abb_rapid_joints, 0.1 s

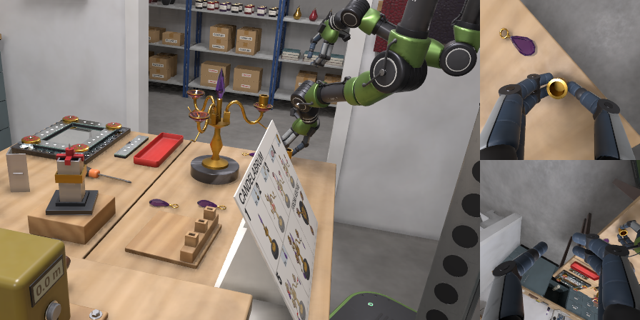R joints -19 -2 115 -38 -63 -125, 565 -139 315, 41 2 -91, -80 49 -34, 38, tips 0 -28 146, 12 27 146, -12 27 146. L joints -17 0 71 35 -59 64, 481 70 34, 39 7 -92, -30 -93 -19, 21, tips 0 19 146, 12 -19 146, -12 -19 147. Torso joints 833. Base. Camera -289 1292 602, 58 -72 -39, -75 -65 9
T_ROB_R: MoveAbsJ [-18.6,-2.2,114.7,-38.1,-63.2,-125.4], vmax, fine, tool0;
T_ROB_R: g_MoveTo 37.9;
T_ROB_R: Set_thumb [0.0,-28.1,145.5];
T_ROB_R: Set_index [11.5,27.2,146.1];
T_ROB_R: Set_middle [-11.5,26.7,146.3];
T_ROB_L: MoveAbsJ [-16.7,-0.1,71.1,35.4,-59.0,64.2], vmax, fine, tool0;
T_ROB_L: g_MoveTo 20.6;
T_ROB_L: Set_thumb [0.0,18.6,145.6];
T_ROB_L: Set_index [11.5,-18.8,146.3];
T_ROB_L: Set_middle [-11.5,-19.4,147.2];
Set_torso [833.4];
Set_base [0.0,0.0,0.0];

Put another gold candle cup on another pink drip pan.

T_ROB_R: g_MoveTo 37.5;
T_ROB_R: Set_thumb [0.0,-27.3,145.5];
T_ROB_R: Set_index [11.5,27.3,146.1];
T_ROB_R: Set_middle [-11.5,26.8,146.2];
T_ROB_L: MoveAbsJ [-16.6,-0.8,73.4,34.8,-60.1,65.7], vmax, fine, tool0;
T_ROB_L: g_MoveTo 5.7;
T_ROB_L: Set_thumb [0.0,11.4,143.1];
T_ROB_L: Set_index [11.5,-15.2,145.1];
T_ROB_L: Set_middle [-11.5,-11.7,144.7];
Set_base [0.0,0.1,0.0];
